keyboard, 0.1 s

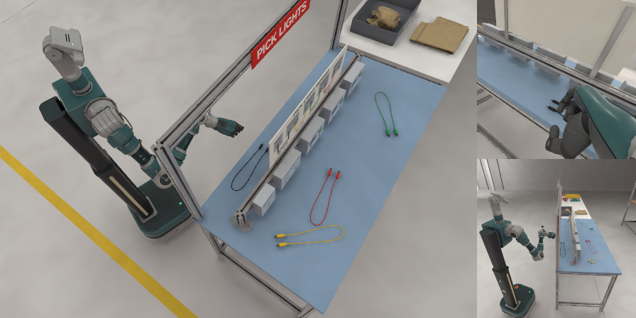R -123 1280 920, 33 90 28, 89 -20 -41, 13, tips 17 27 106, 17 67 108, 6 43 75, -10 40 66, -22 39 60. Base. Camera 2252, -8 86 50, 100 9 0

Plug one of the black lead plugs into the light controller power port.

> d17 f5 s15 i2 e1 j2
